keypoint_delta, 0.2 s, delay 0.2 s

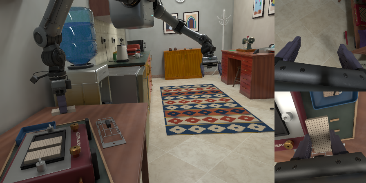R -326 245 759, 0 100 0, -35 0 94, 46. L 460 239 1223, -10 67 -73, -99 3 16, 94. Base. Camera 378, -2 25 97, 100 8 0

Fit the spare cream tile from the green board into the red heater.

R495498406498499505504499496 L500500500 B500500500
